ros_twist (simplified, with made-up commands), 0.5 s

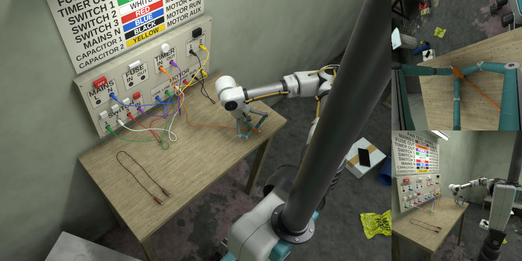R 382 -426 0, -39 -35 -85, 63 58 -52, 23, tips 0 -17 167, 16 9 167, -16 9 167. Base. Camera -17 295 1036, 44 -41 -80, -66 -75 1

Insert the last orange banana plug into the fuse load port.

twist: {linear: {x: -0.002, y: -0.003, z: -0.017}, angular: {x: 0.00, y: -0.01, z: -0.02}}
gripper: {position: 0.000}
thumb: {thumb_x: 0.000, thumb_y: 0.012, thumb_z: 0.000}
index: {index_x: -0.010, index_y: -0.005, index_z: 0.000}
middle: {middle_x: 0.008, middle_y: -0.005, middle_z: 0.001}
cmd_vel: {linear: {x: 0.000, y: 0.000}, angular: {z: 0.000}}
